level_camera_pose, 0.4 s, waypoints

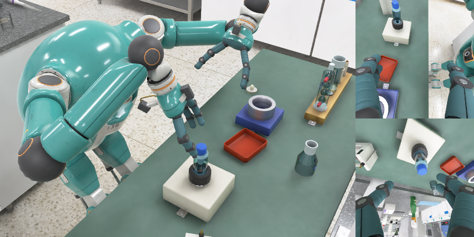R 41 602 693, 44 90 -4, 10 -1 99, 85, tips 0 -52 146, 12 50 147, -12 50 147. L 129 617 986, -44 68 -59, -85 -11 52, 126, tips 0 75 145, 12 -74 147, -12 -74 147. Camera 1675, 0 62 78, 100 0 0
R510650423544590496510499599085t500500500i500500500m500500500 L532654496456568441415489552126t500500500i500500500m500500500

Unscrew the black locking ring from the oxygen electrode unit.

R514664428513599495549498587086 L532654497456568441415489552126
